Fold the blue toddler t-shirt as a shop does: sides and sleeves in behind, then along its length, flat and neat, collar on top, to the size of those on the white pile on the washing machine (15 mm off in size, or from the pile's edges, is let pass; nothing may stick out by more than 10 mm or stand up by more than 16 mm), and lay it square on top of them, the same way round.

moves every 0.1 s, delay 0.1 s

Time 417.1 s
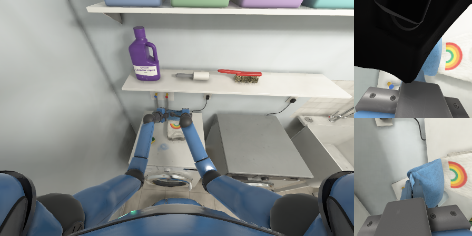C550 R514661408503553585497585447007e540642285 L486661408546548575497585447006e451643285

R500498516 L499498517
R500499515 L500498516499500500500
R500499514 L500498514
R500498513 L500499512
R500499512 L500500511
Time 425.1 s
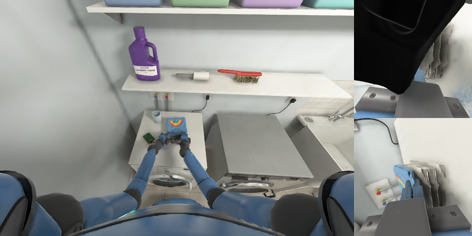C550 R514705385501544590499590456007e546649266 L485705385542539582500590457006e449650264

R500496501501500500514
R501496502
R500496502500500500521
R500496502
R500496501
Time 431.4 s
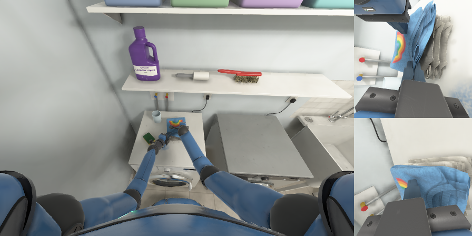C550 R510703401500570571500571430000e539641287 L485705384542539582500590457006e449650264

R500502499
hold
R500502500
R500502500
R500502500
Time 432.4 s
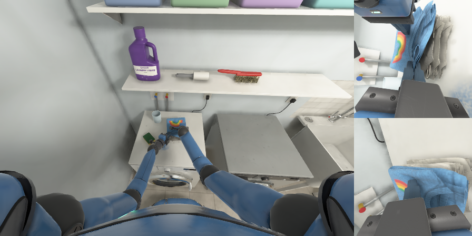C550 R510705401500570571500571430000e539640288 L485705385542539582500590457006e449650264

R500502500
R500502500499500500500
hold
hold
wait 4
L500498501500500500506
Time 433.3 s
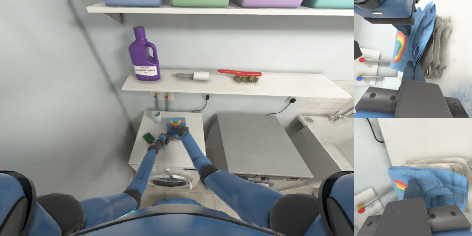C550 R510705401500571571500571429000e538640289 L485705385542539582500590457006e449650264

L500496502500500500514
L500496502
L500496502500500500522
L500496502
L501497502
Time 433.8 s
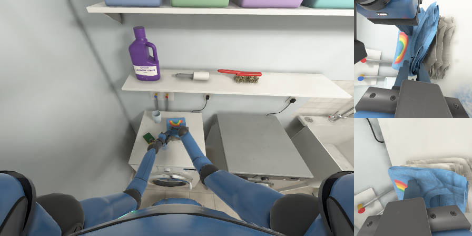C550 R510705401500571571500571429000e538640289 L485703386542539582500590457028e449650264

hold
L500499500
L500499498498500500500
L500500497497500500500
L501500496496500500500
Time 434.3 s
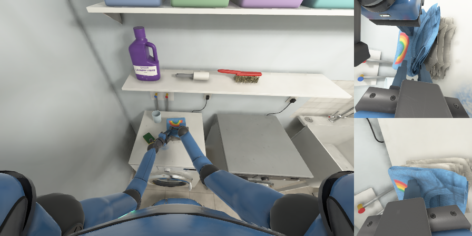C550 R510705401500571571500571429000e538640289 L485703385542542581500589454028e449650264

L501500495494500500500
L500500494493500500500
L500501493493500500500
L500501492493500500500
L501501491493499500500
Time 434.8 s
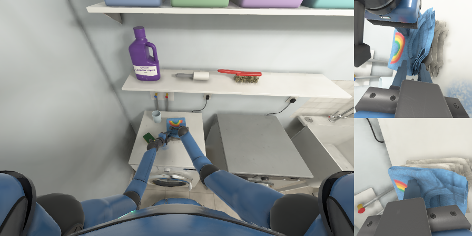C550 R510705401500571571500571429000e538640289 L485703381542551575500583444028e449650262

L501501490495499500500
L500500490497500500500
L500500490497500500500
L501500491497500500500
L501501491497500500500
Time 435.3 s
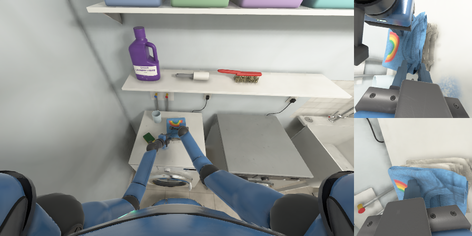C550 R510705401500571571500571429000e538640289 L486703376541557571500578438028e448651257

L501500492
L500500493498501500500
L500500495
L500500497499500500500
hold
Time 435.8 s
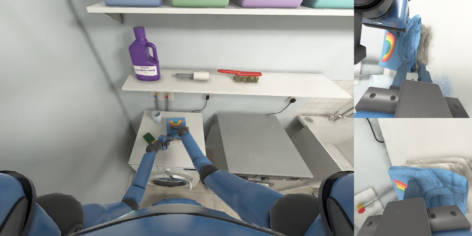C550 R510705401500571571500571429000e538640289 L486703372542558570500577436028e448651255

hold
hold
L499497500500501499500
L498494500500502498496
L496493499500503497500
L496493499499503497492
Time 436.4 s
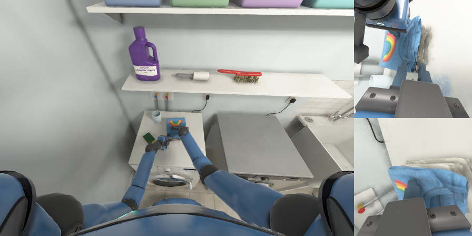C550 R510705401500571571500571429000e538640289 L485701372545557568500576436028e448651255

L496492500499503497500
L496491500499504496495
L497492501499504496500
L497493503499503497494
L497493507499503497500
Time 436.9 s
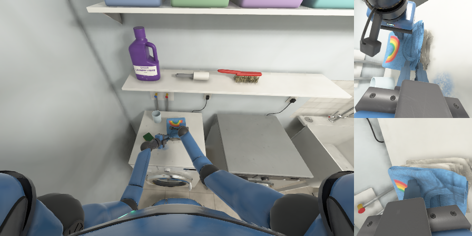C550 R510705401500571571500571429000e538640289 L483697372553556564501575434010e447651256

L497493511499503497497
L498494516498503498500
L499495519498503498500
L500497520499502498500
L501499520499501499495
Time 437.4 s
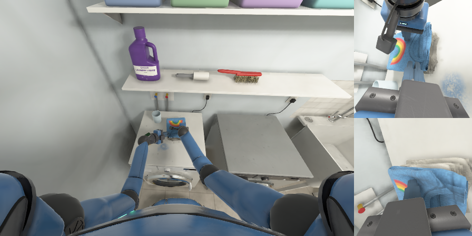C550 R510705401500571571500571429000e538640289 L482694380559554560501574432005e447649267

L502500520498501500500
L503501520498500500500
L503502520
L503503520499499501500
L502503517498499501500
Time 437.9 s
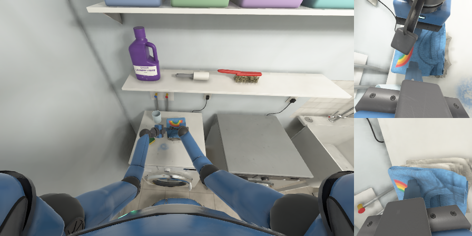C550 R510705401500571571500571429000e538640289 L483695391559556558501572430000e447645280

L502503514
L502505512
L502507510
L502509508
L502510507
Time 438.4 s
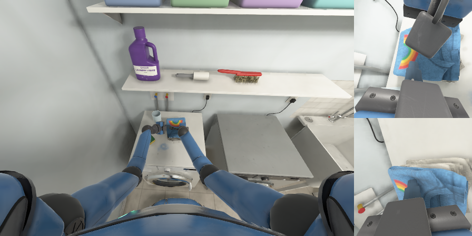C550 R510705401500571571500571429000e538640289 L484697398559557558501571429000e448642288

L501509506
L501508504
L500505502
hold
hold
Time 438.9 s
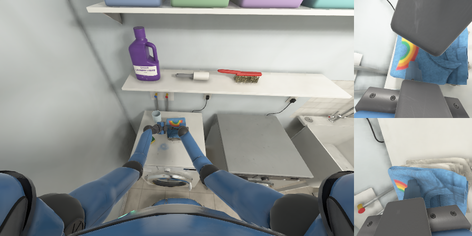C550 R510705401500571571500571429000e538640289 L485701400559557558501571429000e448640292

L500500500
hold
hold
L500501500
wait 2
L500501500
hold
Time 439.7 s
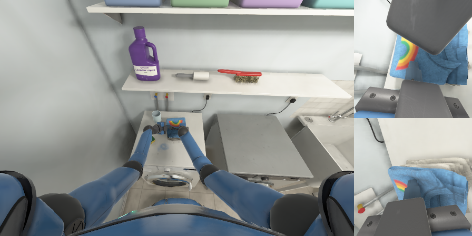C550 R510705401500571571500571429000e538640289 L485702400559557558501571429000e448639292

L500501500
hold
L500501500
hold
hold
hold
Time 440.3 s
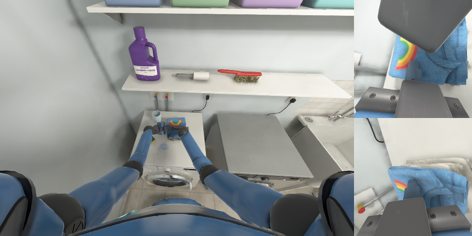C550 R510705401500571571500571429000e538640289 L485702400559557558501571429000e448639292

L500501501
hold
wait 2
L500501500
hold
L500500500
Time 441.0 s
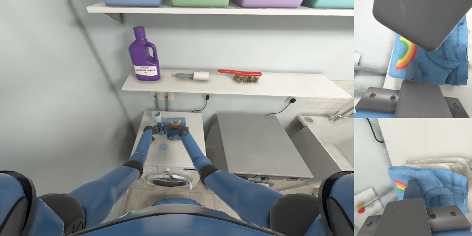C550 R510705401500571571500571429000e538640289 L485703401559557558501571429000e448639293

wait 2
L500502500
L500503500
R500501499 L500502500
R500501498 L500501499
R500501497 L500501497
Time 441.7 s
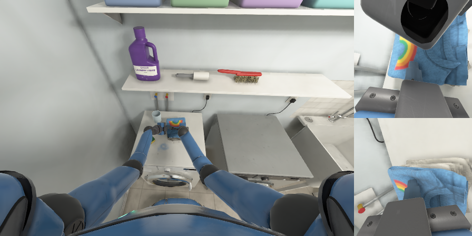C550 R510705401500571571500571429000e539640288 L485704400559557558501571430000e448639293

R500501496 L500501497
R500501495 L500501496
R501501494 L500500495
R501501494 L500500495
R500501495 L501501496
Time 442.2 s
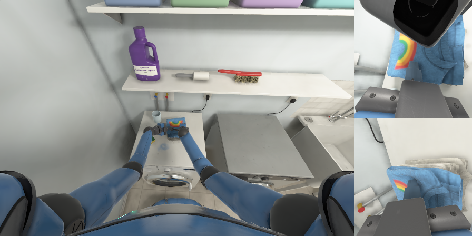C550 R510705399499571571500571429000e539642286 L485704398559557558501571429000e448641290

R500501495 L501500497
R501501496 L500500497
R501501496 L500501497
hold
hold
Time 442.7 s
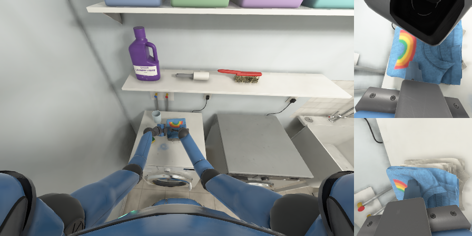C550 R511705397499571571500571429000e540643284 L485704397559557558501571429000e448641288

L500500499
hold
hold
hold
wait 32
R500497499 L500497500
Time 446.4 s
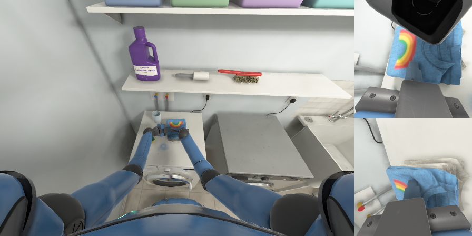C550 R511705397499571571500571429000e540643284 L485704397559557558501571429000e448641288

R500493499 L500493500
R500491499 L501491499
R501490499 L501490499
R501491498 L501491498
R501493497 L501493495
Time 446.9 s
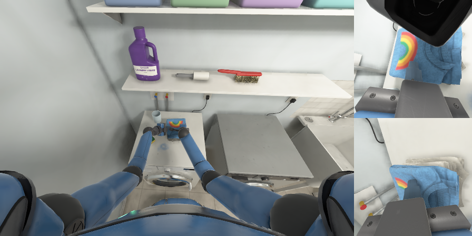C550 R511701396500571570500570429000e541644282 L485699396559557558501571429000e448643286

R502495493 L502496490
R503497488 L504496485
R504498485 L505498482
R504499485 L505498481
R504500486 L504500482
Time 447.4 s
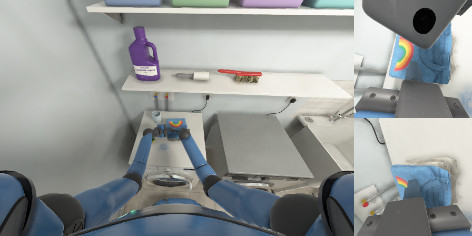C550 R512699391499571570500570429000e543646275 L487698389558557558501571429000e448646277

R504502488 L503502485
R503504490 L503504488
R502504492 L503504489
R502504492 L502504490
R502503493 L502504492
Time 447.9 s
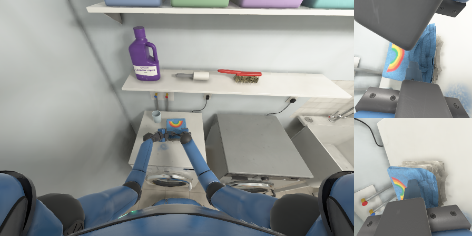C550 R514701385500571570500570429000e545648270 L489699382558557558501571429000e448648270

R501502496 L502502495
hold
L500500500
hold
hold
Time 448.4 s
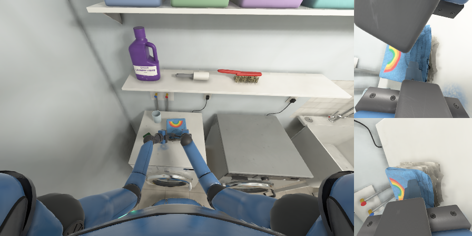C550 R514702383500571571500571429000e545648269 L489700380559557558501571429000e448649269

hold
R501503500 L500503500
R500506501 L500506501
R500507501 L500507501
R500506501 L500506501
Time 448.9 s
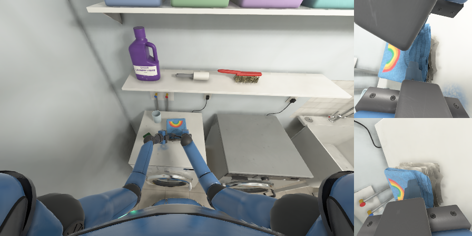C550 R514703384500571571500571429000e545648270 L489702381559557558501571429000e449648270

R500504501 L500505500
R500503500 L500503500
hold
hold
hold
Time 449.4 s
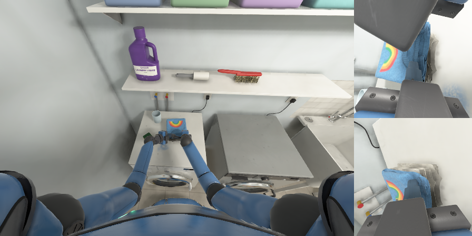C550 R514705384500571571500571429000e545648270 L489704381559557558501571429000e449648270

R500500499 L500501499
R500500498
R500500497 L500500498
R500500496 L500500497
R501500496 L500500496
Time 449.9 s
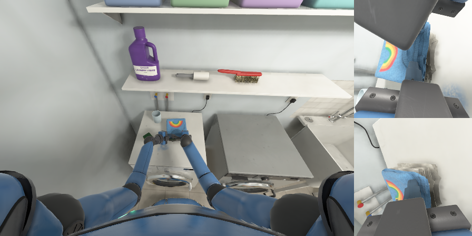C550 R514705383500571571500571429000e545648269 L489704380559557558501571429000e449649269

R501500496 L500500497
R500500496 L500500497
R500500496 L500500497
R500500496 L501500497
R500500496 L501500497
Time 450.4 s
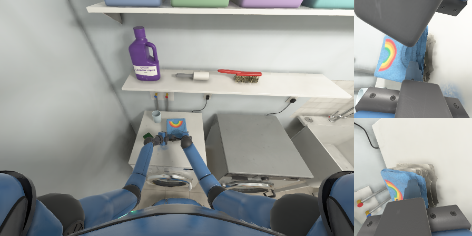C550 R515705381500571571500571429000e546649267 L489704378559557558501571429000e449649268

R500500497
R500500498 L500500498
R500500498
hold
hold
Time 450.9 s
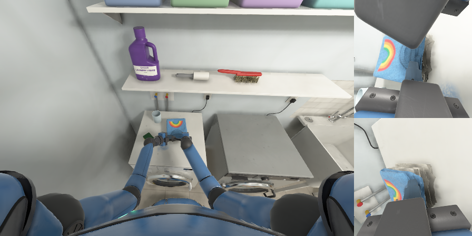C550 R515705379500571570500570429000e547649266 L489704378559557558501571429000e448649267

hold
R500496500 L500496500
R500493500 L500493500
R500492500 L500492500
R500492501 L500493500
R501493502 L499494501
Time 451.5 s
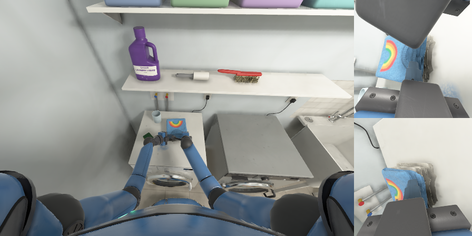C550 R515703380500571571500571429000e547649266 L489701378559557558501571429000e448649266

R501495504 L498495503
R501496508 L497495508
R501497512 L495496511
R502499514 L494499512
R502499515 L494500513
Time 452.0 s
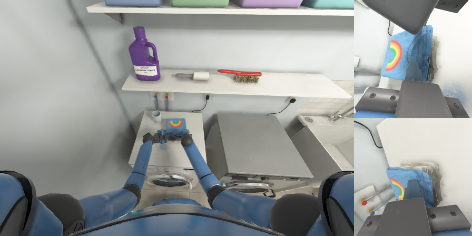C550 R515700384499571570500570429000e546648270 L488699381559557558501571429000e448648270

R502501514 L493501513
R502502513 L494502511
R502503508 L496503508
R501503504 L498504504
R500505501 L499505501
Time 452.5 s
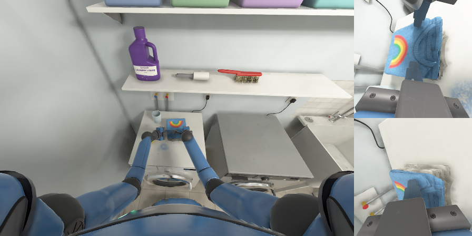C550 R516702390500571570500570429000e544647275 L485700387559557558501571429000e448647276

R500506501 L499506500
R500506501 L500506500
R500506500 L500506500
R500504500 L500504501
hold
